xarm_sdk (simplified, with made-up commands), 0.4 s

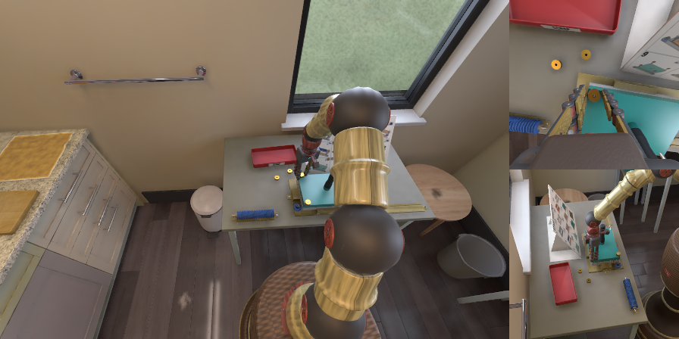R 585 -221 97, 0 0 -100, 1 -100 0, 33. Base. Camera 50 169 951, 58 -16 -80, -27 -96 0
arm.set_servo_cartesian([584.7, -220.8, 97.3, 179.9, 0.0, 0.6])
arm.set_gripper_position(214)
base.move(0.0, 0.0, 0.0)

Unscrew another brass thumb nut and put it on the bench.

arm.set_servo_cartesian([584.2, -221.1, 97.1, 180.1, -0.3, -50.4])
